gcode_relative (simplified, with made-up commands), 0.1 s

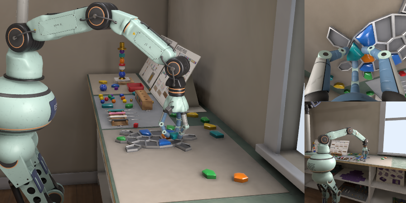R 559 -341 840, -1 1 -100, -55 84 1, 34, tips 0 -25 146, 22 13 146, -21 12 146. Base. Camera 277 -1790 1362, 13 96 -26, 99 -13 2

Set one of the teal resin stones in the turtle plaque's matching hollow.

G91 G1 X-1.0 Y0.1 Z-1.9 A0.0 B0.0 C0.0 S19.0
